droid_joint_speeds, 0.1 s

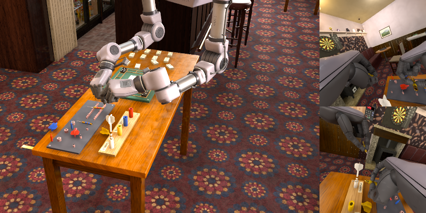R joints -13 -8 101 -153 48 161, 418 -26 166, 9 38 -92, 98 16 16, 0, tips 15 36 108, 21 54 110, 5 44 67, -12 41 59, -27 39 54. L joints -3 2 92 -116 48 127, 480 55 237, 25 -50 -83, -76 42 -49, 0, tips 15 -40 124, 21 -53 125, 5 -53 126, -12 -43 56, -28 -40 51. Torso joints 657. Base. Camera 1217 1006 940, -63 -58 -52, -69 73 2

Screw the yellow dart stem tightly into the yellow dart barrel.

[-0.03, -0.07, 0.10, -0.01, -0.13, 0.23, 1.00, 0.000, 0.000, 0.000, 0.000, 0.000, 0.000, 0.000, 0.000, 0.000, 0.000, 0.000, 0.000, 0.000, 0.000, 0.000, -0.39, -0.14, -0.27, 1.74, -0.04, -1.41, 1.00, 0.000, 0.000, 0.000, 0.000, 0.000, 0.000, 0.000, 0.005, -0.010, 0.000, 0.000, 0.000, 0.000, 0.000, 0.000, 0.001, 0.000, 0.000, 0.00]
